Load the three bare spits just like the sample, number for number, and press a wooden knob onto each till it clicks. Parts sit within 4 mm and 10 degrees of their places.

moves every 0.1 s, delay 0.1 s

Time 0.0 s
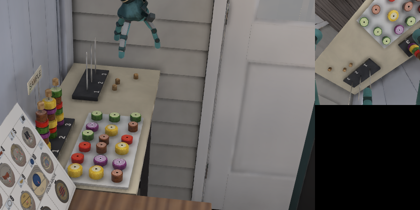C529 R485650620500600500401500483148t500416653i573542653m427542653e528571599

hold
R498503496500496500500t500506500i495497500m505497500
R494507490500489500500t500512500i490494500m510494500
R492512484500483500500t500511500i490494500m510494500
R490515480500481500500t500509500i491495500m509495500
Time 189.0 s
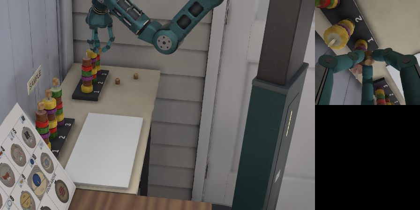C529 R449673671500600500544500410015t500485652i515509652m486508652e512646636

R473491486
R485498492
hold
hold
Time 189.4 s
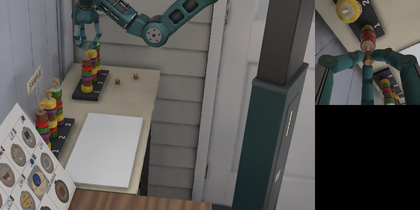C529 R442671667501600500544500410015t500485652i515509652m486508652e506642635

R501500500500500501500
hold
hold
R500504500
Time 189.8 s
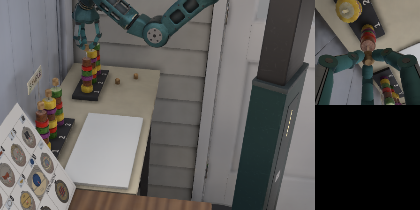C529 R442671667500600500544500410015t500485652i515509652m486508652e506643634

R500508501
R500510501
R500508500
R501505500
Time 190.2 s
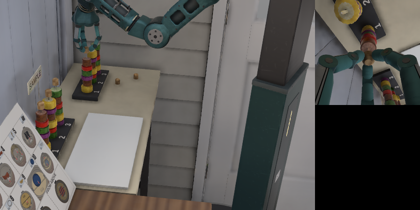C529 R442674667500600500544500410015t500485652i515509652m486508652e507643634

hold
R500500500
hold
Rt500508496i489494494m510494494
R500501500t500520488i475485482m525486483
R500502500t500531478i462478466m537478467
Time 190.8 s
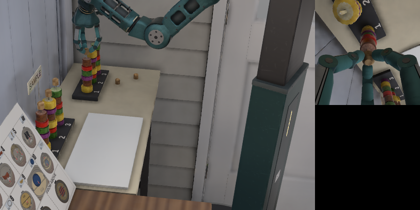C529 R442675667500600500544500410015t500486652i514508652m486508652e508644634

R500503500t500535473i458476458m541476459
hold
R500502500
R500502500t500533475i458476458
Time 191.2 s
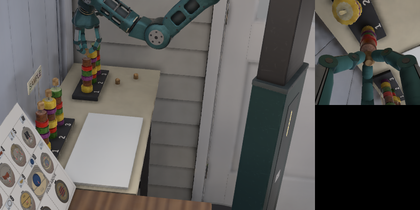C529 R442676667500600500544500410012t500488651i514508651m487507651e508644634

R500503500
R500503500
R500505500
R500508500
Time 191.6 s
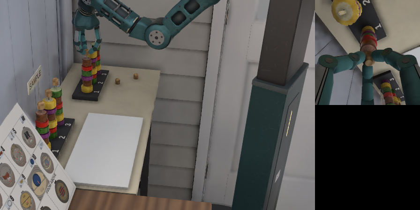C529 R442676667500600500544500410012t500488651i514508651m487507651e508644634

R500512500
R500514500
R500514500
hold
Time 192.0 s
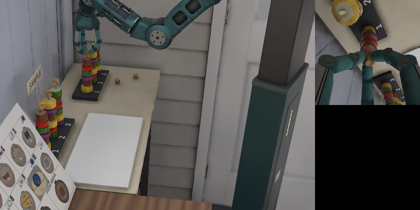C529 R442677667499600501544501410012t500488650i514508651m487507650e508644634

R500513500
hold
R500512500
R500508500
R500503500
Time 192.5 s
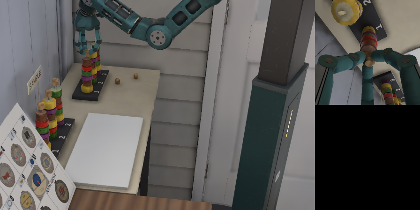C529 R442677667499600501544501410012t500488650i514508651m487507651e508644634

R500500500
R500498500
hold
hold
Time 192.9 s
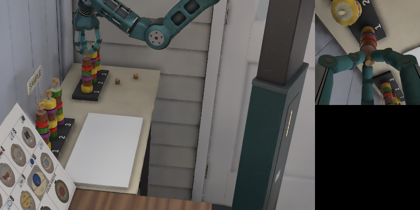C529 R442677667500600500544500410012t500488651i514508651m487507651e508644634

Rt500527482i466480472m533481472
R500499500t500510495i487492493m513492493
Rt500499500i500500501m500500501
R500496500t500499500i501500500m499500500
R501487500t500499499i501501499m499501499
R504478502t500499499i501501499m499501499
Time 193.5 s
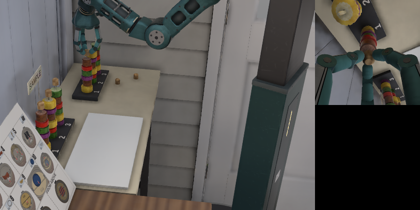C529 R442674667500600500544500410016t500485651i516509652m485509652e508644634

R515479513t500494500i504503500m496503500
R527488525t500491501i506503501m494504501
R535506533t500492502m494503501
R536523534
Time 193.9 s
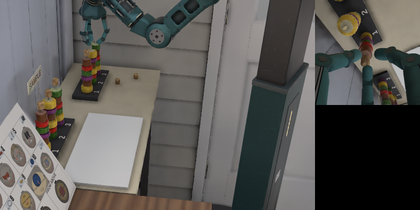C529 R451670676500600500544500410029t500477652i520512652m480512652e512646639

R532536531500499499500t500497501
R527543526i501501500
R523549521
R520552517
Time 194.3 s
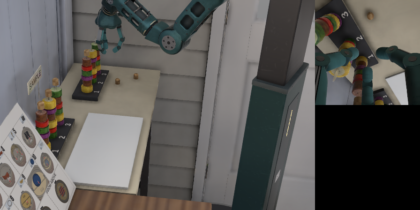C529 R463687687501600500545500411034t500474653i522513652m478512652e524652640

R516554515
R513552512
R510544508500499501500
R506531505
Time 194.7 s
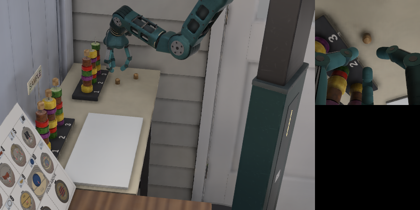C529 R469708693501600500545499411034t500474653i522513652m478512652e530656640

R503517502
hold
hold
hold
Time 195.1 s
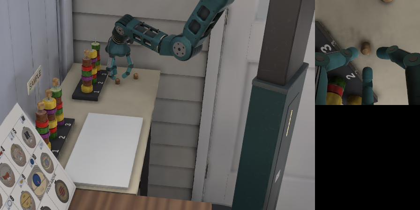C529 R469712693500600500545500411034t500474653i522513652m478512652e531656640

R500507503t500503500i498499500m502499500
R500514506t500505500i496498500m504498500
R500515505t500505500
R500511502t500505500i496498500m504498500
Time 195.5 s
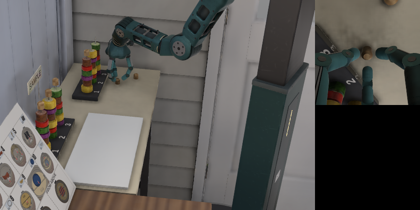C529 R469716695500600500545500411027t500479653i519511652m481511652e531655641

R500506500t500505500i496498500m504498500
Rt500505500i496498500m504498500
Rt500505500i496498500m504498500
Rt500505500i496498500m504498500
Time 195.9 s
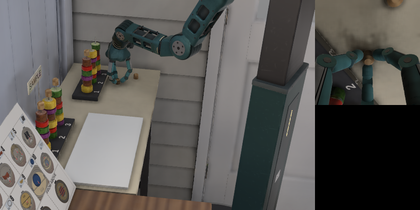C529 R469718695500600500545500411018t500484653i516509653m485509653e531655641

Rt500502499i498499499m502499499
Rt500504497i494496496m506496496
R500499500t500505497i492496496m507496496
R500488500
R499474500i494496497
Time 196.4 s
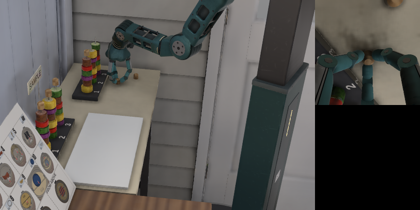C529 R469717695500600500545500411016t500485652i515509652m486508652e531656640

R497459501
R494450503
R488445506
R483446508
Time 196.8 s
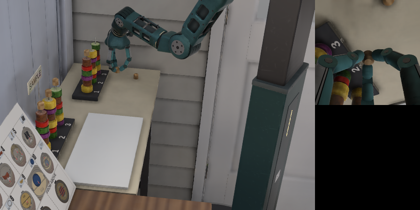C529 R468700695500600500545500411016t500485652i515509652m486508652e527653643

R478448510
R474451513500501499500
R469457516
R466464518
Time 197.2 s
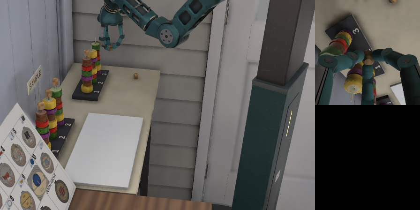C529 R458678700500600500545500411016t500485652i515509652m486508652e514643650

R468478517
R475492514
R486500508
hold
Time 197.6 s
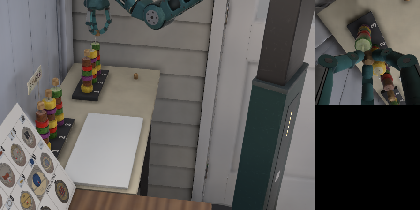C529 R446671706501600500545499411016t500485652i515509652m486508652e505632656

hold
hold
R501503500
R501507501
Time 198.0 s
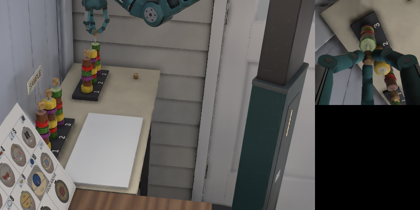C529 R445671706500600500545500411016t500485652i515509652m486508652e506633656

R501509501
R500509500
hold
hold
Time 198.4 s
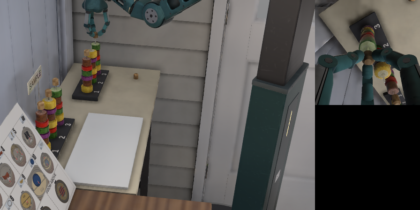C529 R446675707501600500545500411016t500485652i515509652m486508652e506634655

hold
R500500500
Rt500508496i489494494m510494494
R500501500t500520488i475486483m525486483
R500502500t500532478i462478466m537479466
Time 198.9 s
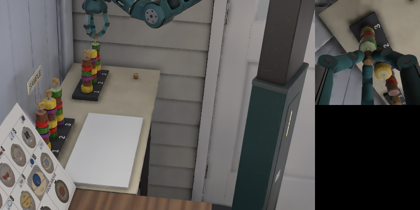C529 R446675707500600500545500411014t500486652i514508652m486508651e506634655

R500502500t500535473i458476458m541476459
R500502500t500534474
R500502500t500533475
R500503500
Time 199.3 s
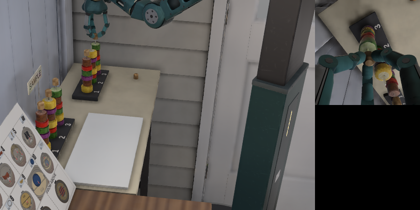C529 R446676707500600500545500411012t500488650i514508651m487508651e506634655

R500503500
R501503500
R501505500
R500508500
